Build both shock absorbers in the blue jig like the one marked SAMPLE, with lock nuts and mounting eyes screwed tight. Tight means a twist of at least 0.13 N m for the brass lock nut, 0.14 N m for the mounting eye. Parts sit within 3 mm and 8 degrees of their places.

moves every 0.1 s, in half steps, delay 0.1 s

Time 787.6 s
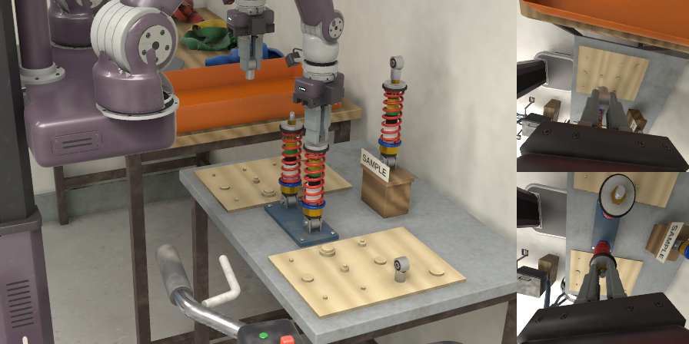C525 R532656622500600500584500555016e501543596 L496644692500600500591500542018e458532667

R497504497498614499500
R497504497499614502500
R499504497500610500500
R499504497500586500500
R499504497500556500515
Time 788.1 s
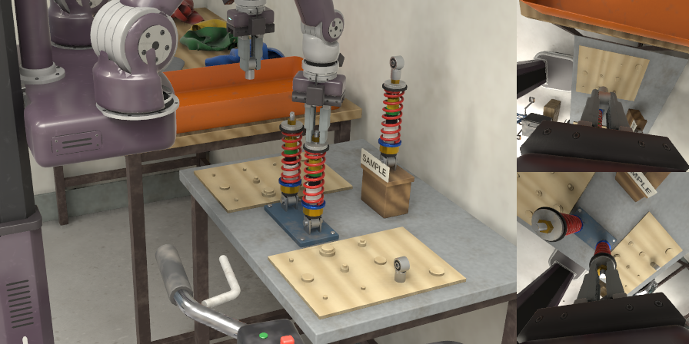C525 R532657622500600500591500458016e501543596 L496644692500600500591500542018e458532667

R499504497500528500511
R499502497
hold
R497496497500500500500
hold
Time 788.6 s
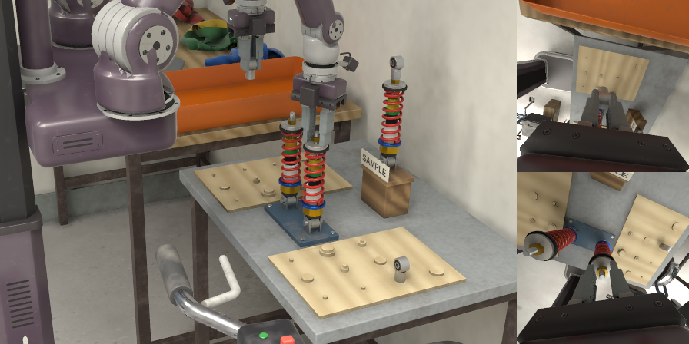C525 R532657622500600500582500442027e501543596 L496644692500600500591500542018e458532667

hold
hold
R500500500500452500500 L498498499500454500500
R498498499500406500500 L498498499500406500500
R498498499500386500500 L499498497500386500500
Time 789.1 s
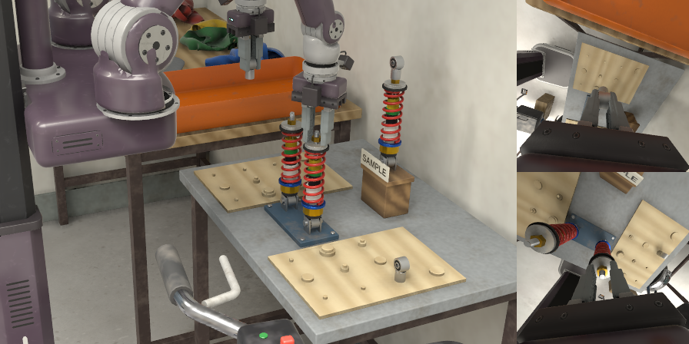C525 R532657622500600500598500483027e501543597 L496644692500600500564500577018e458532667

R499498497500386500500 L499498497498386499500
R499500497500388500500 L499498497498388499500
R499498497502386501500 L498498499500386500500
R498498499502386501500 L499498497500386500500
R499498497502386501500 L499498497500386500500
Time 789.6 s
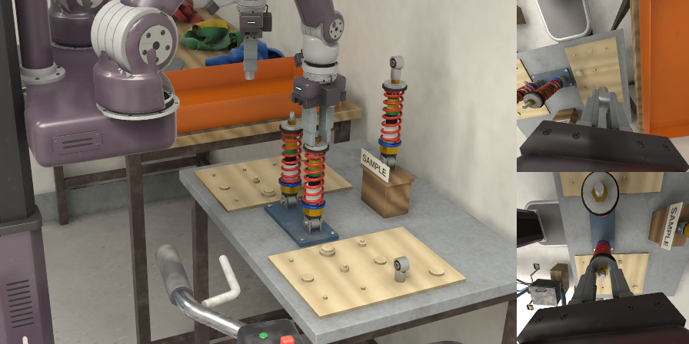C525 R532657622500600500572500570027e501543596 L496644692500600500475500597018e458532667

R499498497500384500500 L499498497500384500500
R499498497500386500500 L499496497500386500500
R498500499500386500500 L497496497500386500500
R498500499500386500500 L496498498498386499500
R498498499502386501500 L498498499498384499500
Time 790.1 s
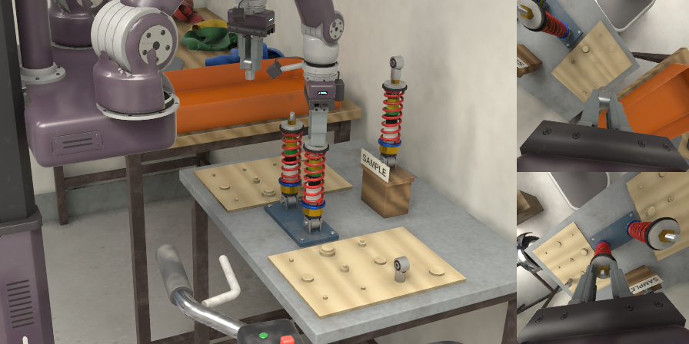C525 R532657622500600500464500593027e501543597 L496644692500600499401500515018e458532667

R498498499502386501500 L498498499500390500500
R499498497500386500500 L499498497502416501500
R499498497500386500500 L499498497501444498500
R499498497500386500500 L499498497501472498500
R499498497501386498500
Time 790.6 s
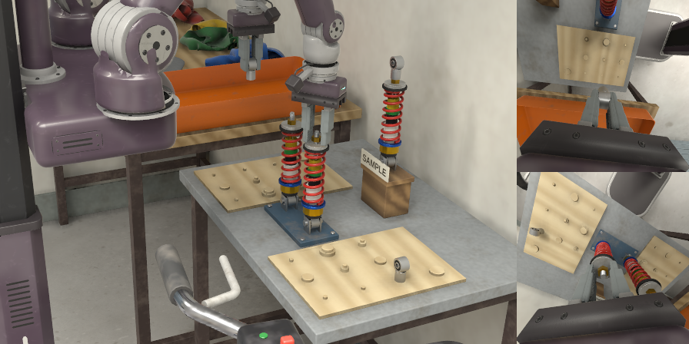C525 R532657622500600500403500525027e501543596 L496644692500600500408500460018e458532667

R500498500503384499500
R498498499502386501500 L499496497500500500500
R499500497500386500500
R499498497500386500500
R498498499500386500500
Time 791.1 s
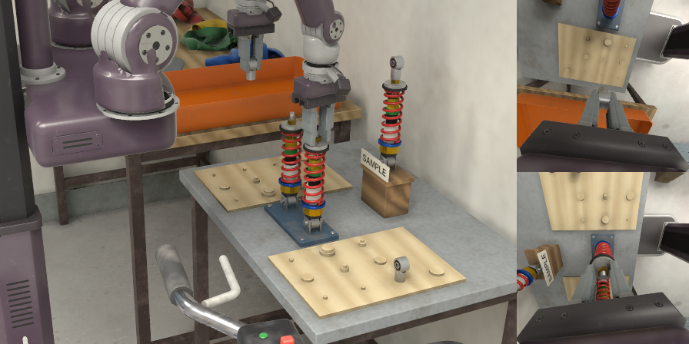C525 R532657622500600500439500421027e501543596 L496644692500600500409500459018e458532667

R498498499501390498500
R499500497501416498500
R499498497502446501473
R499498497502474501500
R499498497500492500500
